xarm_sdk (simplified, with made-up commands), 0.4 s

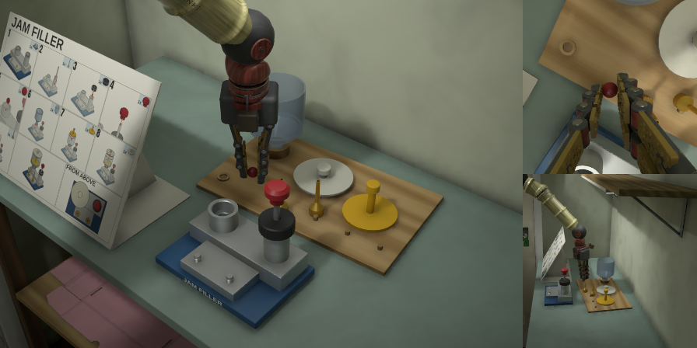R 793 113 83, 9 11 -99, 80 -61 1, 18. Camera 282 -686 810, 44 66 -62, 83 -55 0
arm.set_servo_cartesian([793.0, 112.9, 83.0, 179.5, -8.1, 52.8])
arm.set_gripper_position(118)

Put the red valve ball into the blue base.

arm.set_servo_cartesian([714.0, 107.6, 122.0, 179.9, -7.9, 45.3])
arm.set_gripper_position(94)
